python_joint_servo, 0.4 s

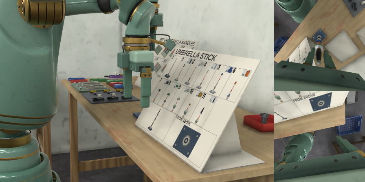R joints 13 130 -32 140 113 -49 46, 291 -407 161, 0 0 -100, 0 -100 0, 110. L joints 107 1 -83 82 -127 121 162, 473 -60 259, 0 -1 -100, 86 52 0, 30. Torso joints 252. Base. Camera -28 -1226 353, 36 91 -19, 93 -36 1
right.servo_j([0.226, 2.277, -0.566, 2.449, 1.969, -0.849, 0.801])
right.gripper.move(0.110)
left.servo_j([1.871, 0.021, -1.444, 1.436, -2.214, 2.108, 2.819])
left.gripper.move(0.030)
torso.move(0.252)
base.move(0.000, 0.000, 0.000)

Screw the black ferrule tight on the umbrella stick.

right.servo_j([0.224, 2.277, -0.564, 2.449, 1.969, -0.849, 0.802])
left.servo_j([1.870, 0.021, -1.445, 1.434, -2.213, 2.108, 2.820])
left.gripper.move(0.009)
